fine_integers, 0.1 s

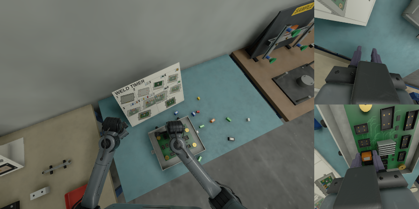R 334 -80 898, 0 0 -100, -90 -43 0, 36. L 330 209 937, 0 0 -100, -73 -68 0, 32. Base. Camera 216 2 1714, 36 1 -93, 3 -100 0
33351,-7973,89832,26549,-16778,-19,3588,33006,20905,93687,-28757,12583,14,3167,0,0,0

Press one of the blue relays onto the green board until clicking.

33356,-7977,89817,26553,-16774,-27,4187,32999,20906,93672,-28758,12582,16,3167,17,-7,3
